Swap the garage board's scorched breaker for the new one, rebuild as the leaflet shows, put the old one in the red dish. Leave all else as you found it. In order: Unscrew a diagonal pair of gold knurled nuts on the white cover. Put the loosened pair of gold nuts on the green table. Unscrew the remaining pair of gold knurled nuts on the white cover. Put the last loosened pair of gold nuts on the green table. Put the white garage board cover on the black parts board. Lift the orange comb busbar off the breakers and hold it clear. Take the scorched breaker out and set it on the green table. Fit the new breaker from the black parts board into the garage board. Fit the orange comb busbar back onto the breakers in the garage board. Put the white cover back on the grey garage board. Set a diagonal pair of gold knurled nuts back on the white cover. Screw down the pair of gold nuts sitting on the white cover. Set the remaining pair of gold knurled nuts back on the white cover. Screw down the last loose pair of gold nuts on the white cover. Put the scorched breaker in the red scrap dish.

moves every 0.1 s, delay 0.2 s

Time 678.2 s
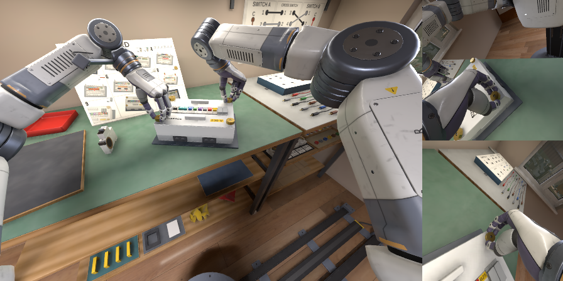C541 R516558384500600500587500550018t514529624i524562625m506562625r490543556l478542551e555514313 L456558350501600500405501532018t515470624i523437625m506438625r490457556l478458551e390539300 E498541

hold
R500500500500496500500t503513496i498492498 L500500499500496501500t500487497i499505499m500505498
R500500500500490500500t501506499i499496499m500498499 L500500499500490501500t500494498i500502499m500502499
R501500500500474500500t500499500i500501500m500501500e528493495 L500500499500473501500t500501500i500499500m500499500
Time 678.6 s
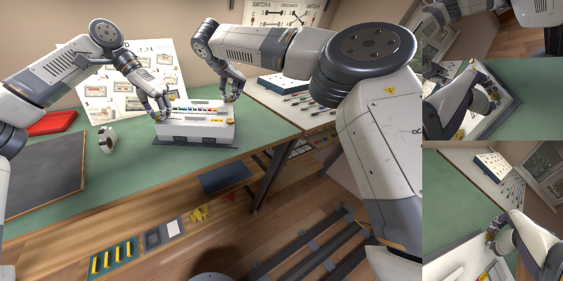C541 R516558384500600500586500552018t515529624i524562625m506563625r490543556l478542551e555514313 L456558350501600500405501532018t515470624i523437625m506438625r490457556l478458551e390539300 E498541

R501500500500457500500t499497500i500502500m500503500 L500500500500456501500t501502500i500497500m500498500
R500500499500447500500t500496500i500504500m500504500 L500500500501446501500t501503500i500496500m500497500e469490467
R500500499500445500500 L500500500501444500500
R500500500500446501500t500499500m500502500e548514492 L500500500501445499500i500499500
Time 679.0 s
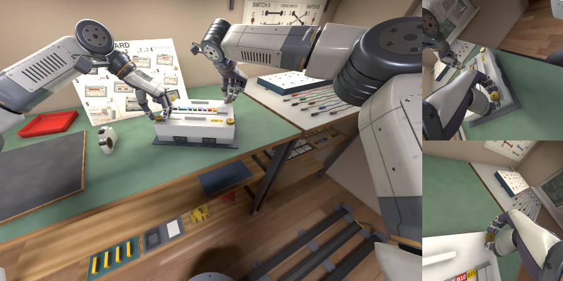C541 R516558384500600500548500588024t515526624i524565626m506565625r490543556l478542551e571513311 L456558350499600499402499480024t515473624i523434625m506435626r490457556l478458551e381537292 E498541

R500500500500446501500i500502500r500498504l500498504 L500500500501446499500m500498500r500500503l500500502
R500500500500447501500m500501500r500499503l500499503 L500500500500447500500r500500504l501502505
R501500501500447501500r500498507l501498506 L500500500500447500500i500499500r500501503l501504504
R501501502500448501500r500500504e512527505 L501500501500448500500r500502506l500502503e515474505
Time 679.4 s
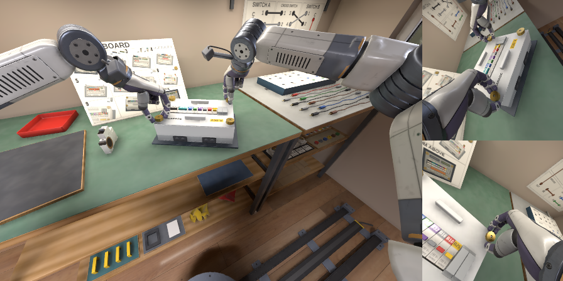C541 R516558383500600500473501596027t515525624i524567626m506567625r490542559l478540554e587521309 L455558350500600500444499417026t515474624i524433625m506433625r490457558l478458553e376530284 E498541

R500501501500448500500r500500504l501499504e499531511 L501500501500448500500r500501504l500500503
R501500501501448500500m501500500r500500502 L500499500500448500500
R501501501500447500500r500500502l500500502 L500500500500446500500r500500502l501500502
R500501501500450501500 L500500500500450500500
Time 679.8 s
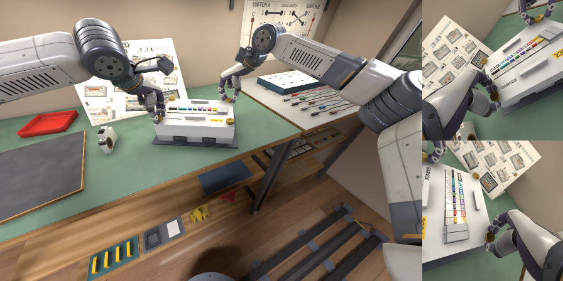C541 R516558384501600500421501561028t515525624i524568626m506568625r490542563l479539558e589530311 L456558350500600500505500400027t515474624i524432625m506432625r490459563l478460557e381523286 E498541

R499501500500454500500r500499501 L500500500500455501500l500500501e539475515
R499500500500462500500r500499501 L500500500499462501500r500501501l500500501e537469506
R499499499501477500500 L500499500500476501500
Rr500499501 Lr500501501
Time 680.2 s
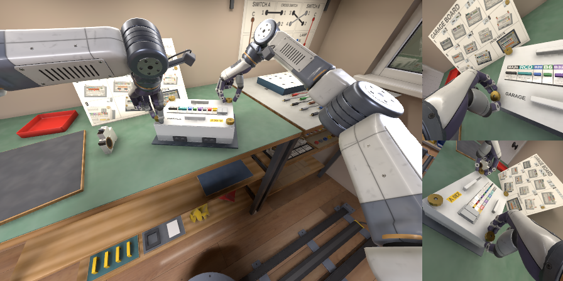C541 R516558384500600500400500497028t515525624i524568626m507568625r490541565l478539559e575536318 L455558350500600500567500426027t515474624i524432625m506432625r490459565l478460558e396513293 E498541

R501500500500499499500 Ll501501501
hold
hold
Rt500502500i500498500m500499500 Lt500499500m500501500
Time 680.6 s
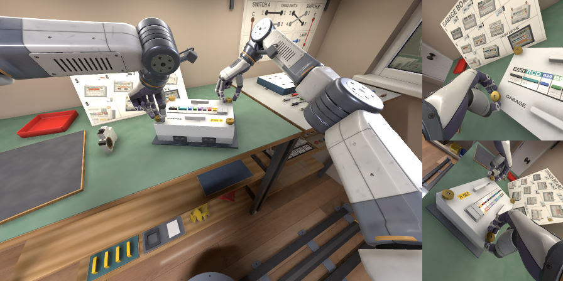C541 R516558384500600500401500484028t515525624i524568626m507568625r490540566l479539559e566535320 L455558350499600500577501436027t515474624i524432625m506432625r490460566l479461560e402508294 E498541

R501500500500501500500t500506500i500494500m500496500 Lt500495500i500504500m500505500
L500501500500501499500
R500500500500503500500t500505500i500494500m500495500 L500501500500503499500t500496500i500504500m500505500
R500500500500505500500t500502499i499498499m499500500e510498498 L500500500500505500500t500501500i500504500
R500500500500511500500t501507498i499496499m499498499r500500499l500500499 L500500500500511501500i500504500m500500499
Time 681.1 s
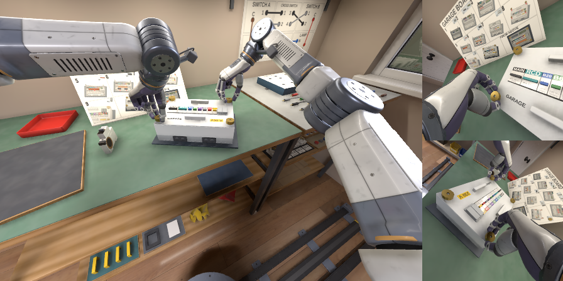C541 R516558384500600500401500485021t515528625i524563626m507565625r490540566l479539559e567535320 L455558350500600500576500435021t515472625i524435625m506436626r490460566l479461560e401508294 E498541

R500500500500519500500t502513496i499494498m499496498r500500497l501500497 L500500500500519500500t500496499i500501500m500502499e485503492
R500500501500534500500t502513496m500495498 L500501500499534500500t501489497i499502499m500504498r500500498l500499498
R500500500501547500500t502510497i499495498m500497498r500500497 L500500499500547500500t501487497i499503499m500505499r500500497l501500497
R500500500501552500500i498494498m500497499r500500497l501500498e541487481 L500500499500552499500t500489497m500505498e460524479
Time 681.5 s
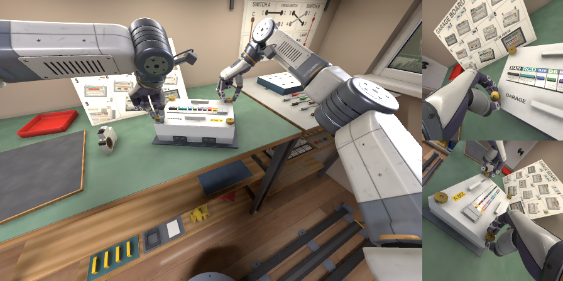C541 R516558384500600500400500506019t514530624i524562626m506564625r490540564l479539558e578535317 L455558350500600500561500421021t515472624i524437626m506437625r490460566l479461560e395510291 E498541

R499500500500551501500t501510498l500500498 L500500500500551499500t500489497i499505498m500506498r500500497l501500497
R499499500500551501500m500496499r500500497l500500498 L500500500500551500500t500489497i499506498m500507497r500500497
R500500500500550501500t502512497i499493498r500500497l500500498e501473490 L500500500500550500500t500488497i499507498m500508497l500500498
R500500500500550501500t502514496i499492498m500495498l500501498 L500500500500550500500t500487496r500500497l500500498
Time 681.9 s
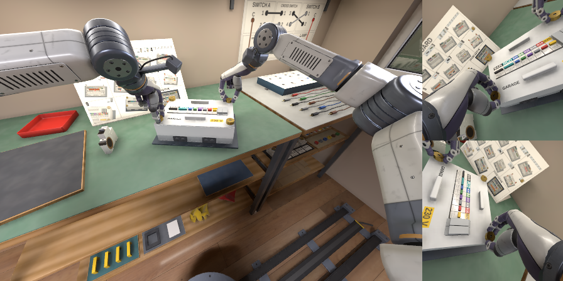C541 R517558384501600500423501564019t515530624i524563625m506564625r490540561l479539555e589530312 L456558350500600499502499400019t516470624i523436625m506437625r490460563l479461557e383518285 E498541

R500500500500552500500r500501498l500501498 L500500500500552500500l500500498
R500500501500553500500r500501498l500501498e468474502 L500500500500552500500r500499497l500499498e500532512
R500500501500554500500t503513496 L500500500500554499500l500499498
R500500501500556500500 L500500500500556499500
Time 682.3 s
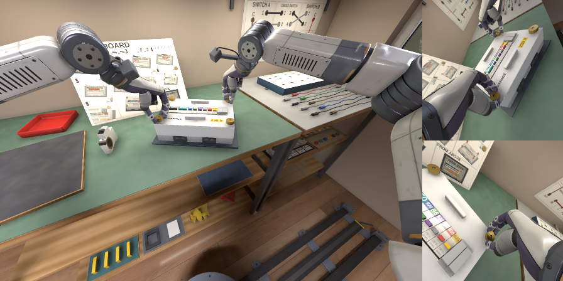C541 R516558384500600500484500599018t514530624i524562626m506564625r490540558l479540553e586520309 L456558350499600499435499424018t515470624i523437625m506437625r490460559l479461554e376529283 E498541

R501500501500559500500t503514496r499501499l500501499e444491508 L500500500500559500500r499499499l500499499
R501500500500560500500 L501500500500560500500
R500499500500546500500 L501500500500546500500
R500500500500523500500r500502499 L501500500500523500500r500499499l500499499
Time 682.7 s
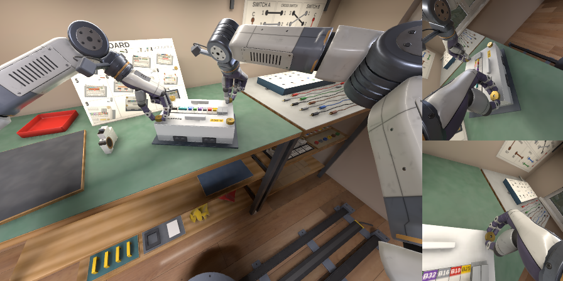C541 R516558384500600500567500574018t514529624i524562626m506563624r490541557l478541551e561513312 L455558350500600500400500503018t515470624i523437625m506437625r490459557l479459552e386539297 E498541

hold
L500500499
Lr500498499
Rt502510497i499495498m500497499 L500500499500499500500t500490498i500504499m500505499r500499500
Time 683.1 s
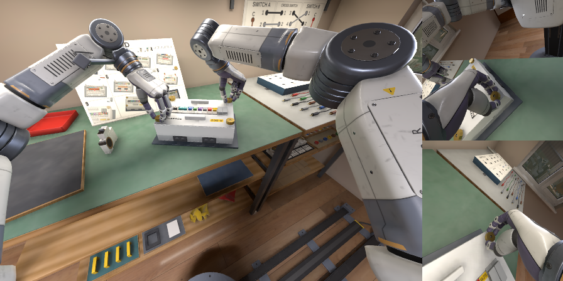C541 R516558384500600501586499550018t514529624i524562626m506563624r490543556l478542551e555515313 L456558350500600500406500533018t516470624i523437625m506437625r490458556l478458551e391539301 E498541

R500500499499496500500t501503500i500499500m500499500 L500500499500496500500t500497500i500501500m500501500
R500500500499488500500t500499500i500501500m500501500 L500500500500489500500t500501500i500499500m500499500r500501500e491496492
R500499500500469501500t500497500i500503500m500504500e532492494 L500500500500469501500t500503500i500496500m500497500r500501500
R500500500500452501500t500497500i500503500 L500500499500451501500
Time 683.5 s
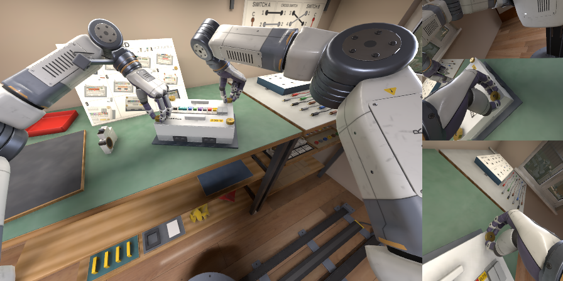C541 R516558384500600500584500554019t514529624i525563626m506563625r490543556l478542551e555515313 L456558350500600500404500529020t515471625i524437625m506437626r490457556l478458551e390540300 E498541

R500500498500444500500i500503500 L500500499501443500500
R500500499500442500500i500504500r500499501l500500501e554511492 L500499500501442499500
R500500500500443500500r500498504l500499504 L500499501501444499500m500500499
R500501500500446501500i499502500r500499504l500499503 L501499500501447500500m500498500r500501502l500501501e493480484
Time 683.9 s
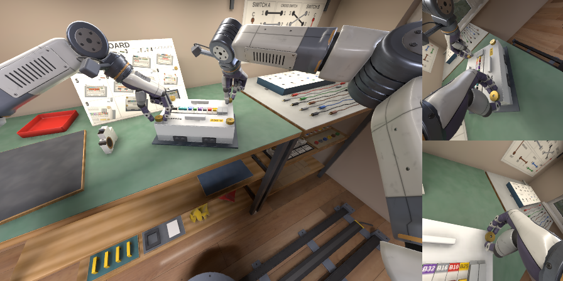C541 R516558384500600500534500594026t514526624i525566626m506567625r490543556l478542551e572514311 L455558350499600500407499463025t515474624i524433625m506434626r490458556l478458551e380537291 E498541

R500501500500448501500m500501501r500499507l501498505 L501500500500448500500m500498500
R501501501500449501500l500499503 L500500500500449499500r500501506l501502505
R501500501500449501500r500499505l500500503 L500500501500449499500i500499500r500501504l501501504e516475507
R500500501500450501500r500500502l500500502e495536514 L500500501500450500500
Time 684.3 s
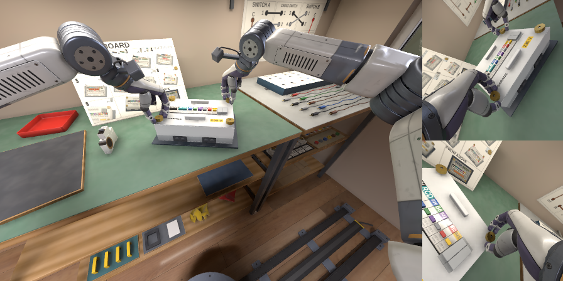C541 R516558384501600500459500591028t514525624i524568626m506568625r490541562l478540555e588522309 L455558350500600500457499409026t515474624i524433625m506432625r490459558l478459552e377529284 E498541

R500500500501450500500r500500502e481539519 L501500500500450500500r500500502l501502503
R501502501500449500500l501500501 L501500500500449500500r500500502l501501503
R500502501500448500500l501500501 L500500501499448501500r500500502e541477522
R499500500500460500500 L500499500500460501500r500500502
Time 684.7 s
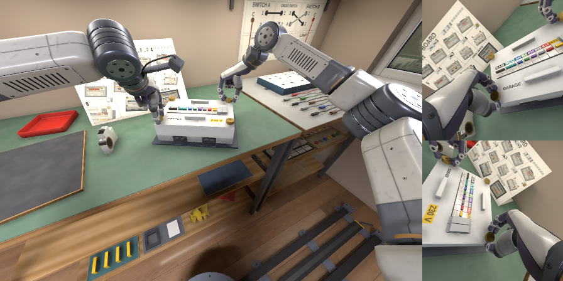C541 R516558384500600500406500534028t514525624i524568626m506568626r490540566l478540558e583538316 L455558350501600500536500407027t515474624i524432625m506432626r490460563l479462557e389517290 E498541

R499500499501480500500 L500500499500480501500r500500502l500500501
Rl500499501 L500500499l500500501
Ll500500501
R500500500 Lr500500501
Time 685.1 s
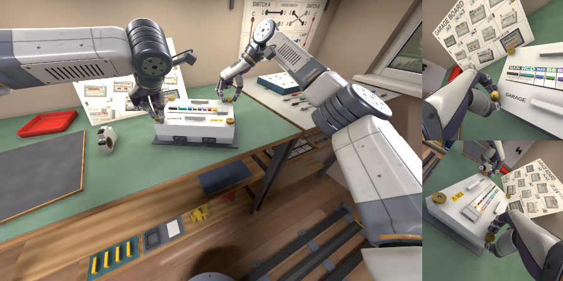C541 R516558384499600500400499498028t514525624i524568626m506568626r490540566l479539559e572538319 L455558350500600501567501425027t515474624i524432625m506432626r490460565l479461559e397513295 E498541

hold
Rt501502500i500498500m500498500 Lt500499500i500501500m500502500
Rt501506500i500494500m500494500 Lt500495500i500505500m500505500
R500500500500501500500 L500500500500501500500m500505500
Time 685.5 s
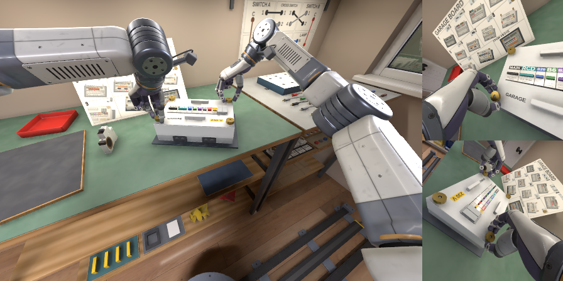C541 R516558384500600501400500498027t515526624i524568626m506568626r490540566l479539560e573538319 L455558350500600500566501425027t515474624i524432625m506432626r490460566l479461559e397513295 E498541

R500500500500502500500t500501500i500494500m500494500 L500500500500502500500t500495500i500505500m500506500
R500500500500503500500m500499500 L500500500500503500500t500501500m500501500
R500500500499508500500t501507498i500497499m500497498 L500500500500508500500t500494498i499503499m500503498r500500499
R501500500499515500500t501514496i499496498m500495497r500500497l501501498 L500501500499515500500t501488496i499505498m500505497r500500497l500499498
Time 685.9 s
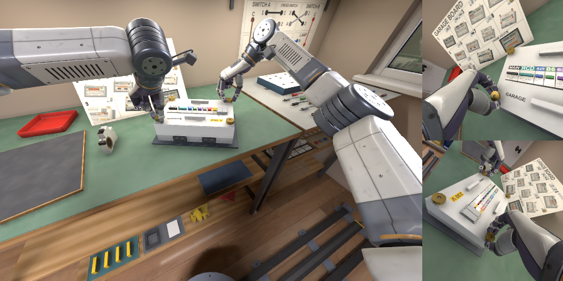C541 R516558384500600501400500500021t515527625i524563626m506563626r490540566l479539560e573538319 L455558350500600500565501424020t515472625i524436626m506437626r490460566l479461559e397513295 E498541

R501500501500528500500t502518495i499494498m500493497 L500500500499528499500t501484495i499506498m500507497l501500497
R500500500501542500500t502516496i499493498r500500497l501500497 L500500500500542499500m500506498r500500497l501500497e467517482
R500500500501551500500r500500497l500500497 L500500500501551499500t501486496i499506498r500500497l501500497
R499500500500554501500t502514496r500500497 L500500500501554500500
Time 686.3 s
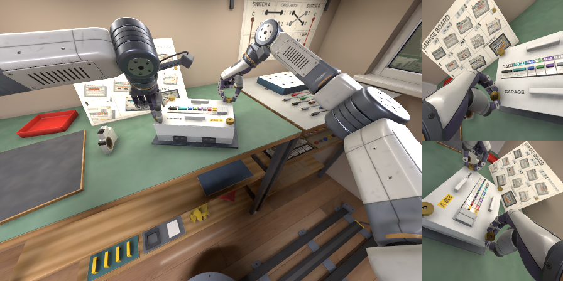C541 R516558384500600500407500538018t515530624i524563626m506563625r490540563l479539557e584539316 L455558350500600499532499405018t515470624i524437625m506437625r490460563l479461557e388518290 E498541

R499500500500554501500r500500497l500500498 L500500500500554500500r500500497l500500498
R499500500500553501500r500500497l500501498 L500500500500553500500r500500497l500500498e482522489
R500500500499553500500 L500500500500552500500
R500500500499553500500r500501497l500501498 L500500500500552500500m500507497r499499498l500499498e497526507
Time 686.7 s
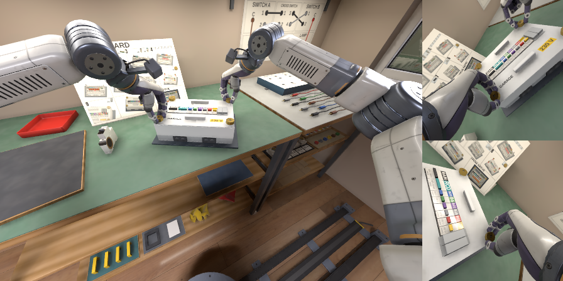C541 R516558384500600500458500591018t515529624i524562626m506563625r490540560l479540554e590532312 L456559350500600499458499409018t515470624i524437625m506437625r491460560l479461554e377528284 E498541

R500500500500553500500 L500500500500552500500
R500500500500554500500 L500500500500554500500
R500500500500556500500t505514496m500492497r499501499l500501498e451487509 L501500500500557500500i499507498r500499499l500499499
R500500500500557500500 L500500499500558500500
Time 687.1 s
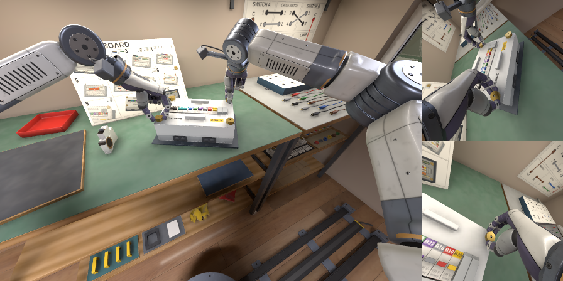C541 R516558384500600500523500597018t512530624i525562626m506564626r490541557l479541552e582526313 L455558350499600500412499453019t516470624i524436625m506437625r490459558l479460552e377535287 E498541

R500500500500555500500e443493505 L501500499500555499500t498486496m500506498r500499499e533502530
R500500499500536500500t508515496r500501499 L501500499500535499500
L500500499500514500500
R500499499500502500500t511515496i498493497r500501499 Lt495487496r500499499l500499499
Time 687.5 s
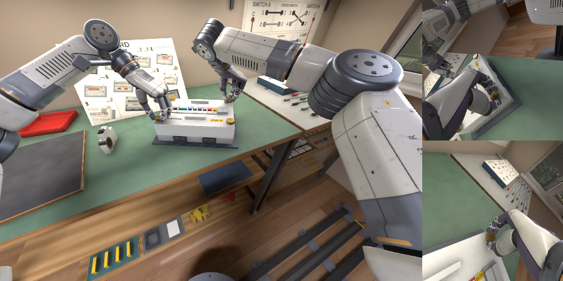C541 R516558384500600500584500555018t510530624i525562625m507564626r490542557l478541551e561522316 L456558350501600500404501528018t518470624i524437625m506438625r490459557l478459552e388539298 E498541

hold
L500500499
Rt505508498i499496499m499496498 Lt497493498i500503499m500502499
Rt495500500i500500501m500499500 Lt501500500i500501500m500501500r500501501l500501501
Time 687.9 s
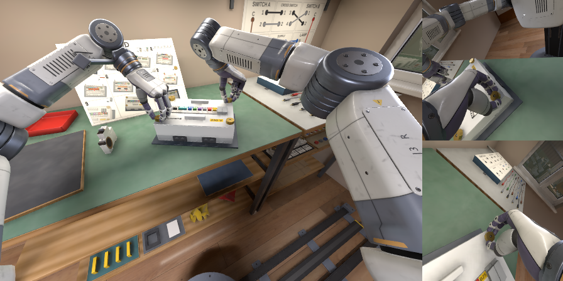C541 R516558384500600500587500550018t515530624i525562625m507563625r490543556l478542551e557522316 L455558350501600499406501533018t518470624i524437625m506438625r490458556l478458551e390539300 E498541

Rt495498500i500502501m500502500 Lt500502500i500498500m500498500
R500500500t496496500i500504500m501504500 Lt500504500i500496500m500496500
Rt499490499i500512499m500511499r500499502l500499501 Lt498510500i500489500m500487500r500501502l500500501
Rt501480500i500522499m500522499r500497503l501498505 Lt497518500i500483501m500478500r500500504l501502503
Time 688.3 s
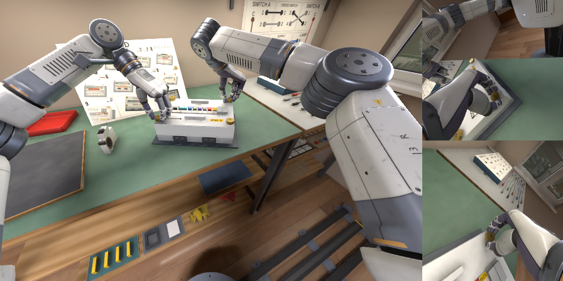C541 R516558384500600500586500550023t512527624i525565626m507565626r490543556l478542551e557522317 L456558350500600500406501533023t519473624i524435625m506436625r490459557l478459552e390539301 E498541

Rt503484500i499517500m500517500r500498506l500499504 Lt497514500i500486500m500484500r500501503l501502505
Rm500510500r500499504l501498504 Lt498508500m500492500r500500506l500500504
Rl501499505 Ll500500502
Rr500501504 Lt499500500r500500504l500500502
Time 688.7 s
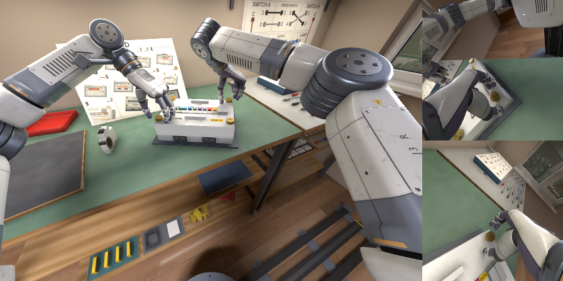C541 R516558384500600500586500550060t514510624i524584626m507584625r490540561l478540555e557522317 L456558350500600500405500533056t516489624i524419625m506417625r490460561l478461556e390539300 E498541

hold
Rr500500502 Lr500500502
R500496500r500500502 L500496500l501500502
R500490500 L500489500
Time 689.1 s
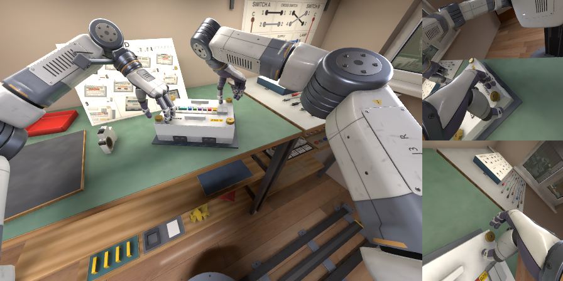C541 R516558384500600500586500550061t515509624i524584626m507585625r490541564l479539559e557522317 L456558350500600500405500533056t515489624i524418625m506417625r490460565l478461558e390539300 E498541

R500481500500498500500r500499501 L500482500500499500500
R500474500500495500500 L500477500500497500500
R502472497500489500500 L496480499500491500500
R506476493500480500500e526484491 L490488498500484500500
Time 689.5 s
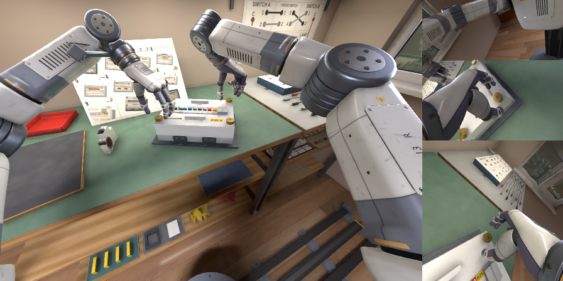C541 R516551384500600500585500553061t515509624i524584626m507585625r490540566l479539559e556519315 L455552350500600500405500531056t515489624i524418625m506417625r490460566l479461559e392536301 E498541

R513481488500472500500 L482495497500476500500e474496477
R520486481500468500500 L475498495500468500500
R525489476500465500500 L470499494500463500500
R527490473500463500500 L468500494500461500500
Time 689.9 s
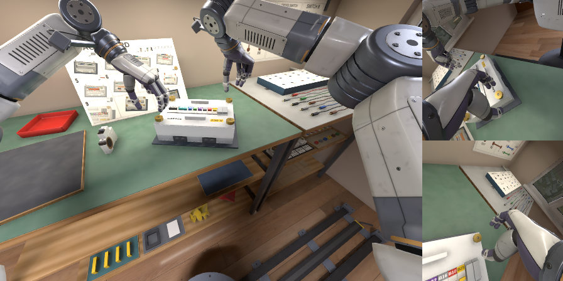C541 R521543379500600500561500579061t515509624i524584626m507585625r490540566l479539559e572514311 L449549349500600500400500499056t515489624i524418625m506417625r490460566l479461559e383535292 E498541

R527490473500463500500 L468500495500461500500
R527490473500463500500e555512475 L469500495500461500500e476499463
R527490473499462500500e550514474 L468500495500461500500e480498465
R527490473499463500500e543517475 L468500494500461500500e483499469
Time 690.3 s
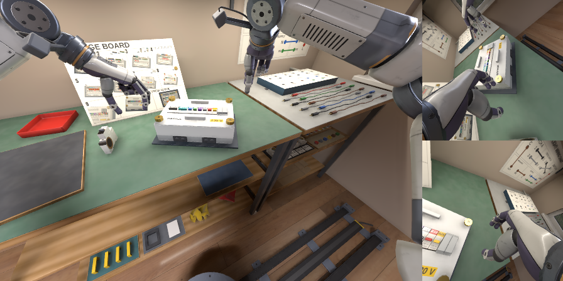C541 R531540369500600501519499598061t515509624i524584626m507585625r490540566l479539559e591517305 L437549347500600500412500452056t515489624i524418625m506417625r490460566l479461559e373536281 E498541

R524491476499467500500e534517479 L468500495500461500500
R521493481500471500500e526515482 L468500495500460500500
R516495485500477500500 L469501495500460500500
R511496490499484500500 L471503495500461500500
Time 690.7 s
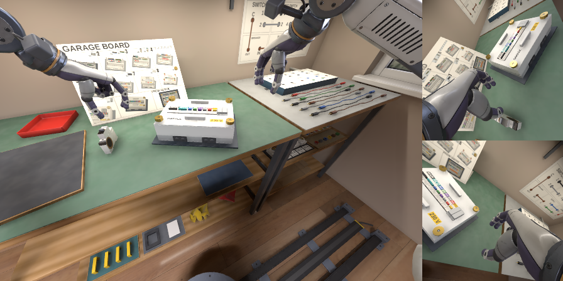C541 R541536359500600501469500595061t515509624i524584626m507585625r490540566l479539559e609523295 L424549345500600500452500413056t515489624i524418625m506417625r490460566l479461559e365535268 E498541

R506497494499491500500 L477506496499465500500
L485510498499470500500
L492511500500477501500
L497510500500484501500
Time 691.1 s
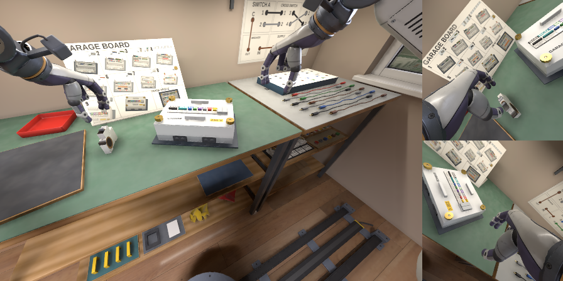C541 R545534355500600500451500587061t515509624i524584626m507585625r490540566l479539559e615527291 L413550343501600500502500400056t515489624i524418625m506417625r490460566l479461559e363536262 E498541

L500507500500490500500
hold
hold
L500500500
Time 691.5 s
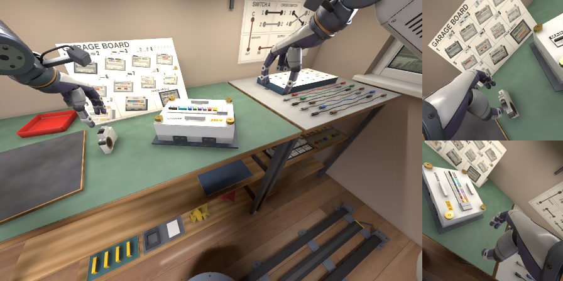C541 R545534355500600500451500587061t515509624i524584626m507585625r490540566l479539559e615527291 L412554343500600501524500403056t515489624i524418625m506417625r490460566l479461559e363536263 E498541

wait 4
L500509498
L501517496e497504494
L500524496e497505493
L500524498
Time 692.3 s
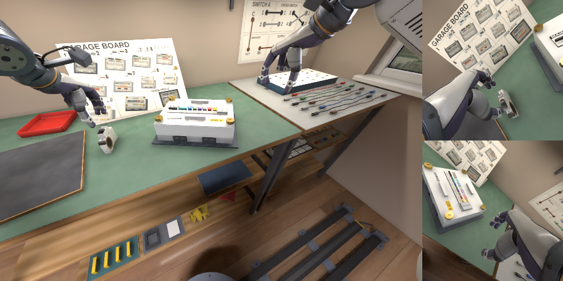C541 R545534355500600500451500587061t515509624i524584626m507585625r490540566l479539559e615527291 L412555343500600500523500403056t515489624i524418625m506417625r490460566l479461559e363536263 E498541

L500521499
L500515500
L500508500
hold
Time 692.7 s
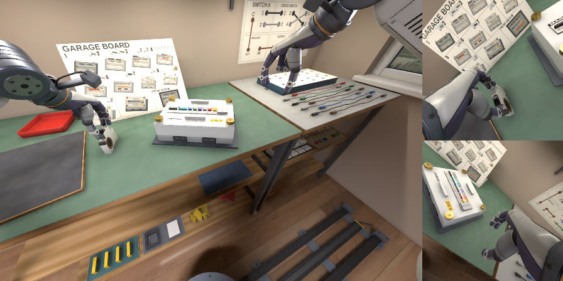C541 R545534355500600500451500587061t515509624i524584626m507585625r490540566l479539559e615527291 L412565342500600500523500403056t515489624i524418625m506417625r490460566l479461559e361540260 E498541

hold
Lt500495500i500505500m501505500
hold
Lt500495500i500505500m500505500
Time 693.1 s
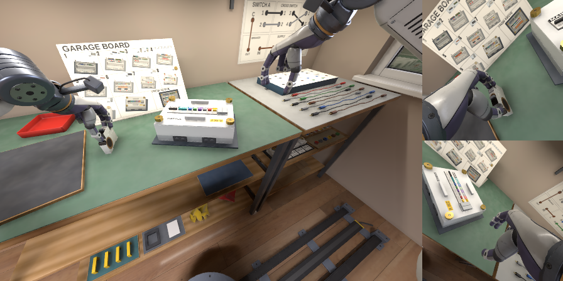C541 R545534355500600500451500587061t515509624i524584626m507585625r490540566l479539559e615527291 L412567342500600500523500403055t515488624i524419625m506418625r490460566l479461559e361540260 E498541

Lt500496500i500505500m500505500
Lt500496500i500505500m500505500
Lt500501500i500505500m500505500
Li500499500m500505500
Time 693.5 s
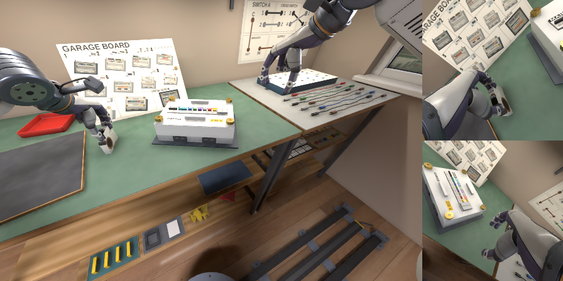C541 R545534355500600500451500587061t515509624i524584626m507585625r490540566l479539559e615527291 L412567342500600500523500403044t515483624i524425625m506424625r490460566l479461559e361540260 E498541

Lt500496500i499501500m500501500
Lt501487498i499504499m500502499r500500497l500500498
Lt501480497i499508499m500505498
L500499500m500507498l501500497
